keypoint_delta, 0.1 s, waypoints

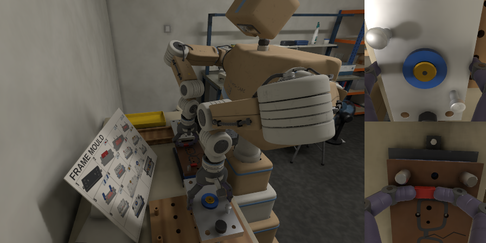R 17 545 776, -4 98 17, 98 0 21, 20, tips 0 -19 129, 0 17 130. L 85 511 421, 0 100 0, -98 0 -21, 113, tips 0 65 147, 0 -65 147. Base. Camera 605, 0 47 88, 100 0 0

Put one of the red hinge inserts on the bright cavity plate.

R500493501514500501486500495t500510494i500482490 L500497500514499501484499497t500450497i500575484 B500500500
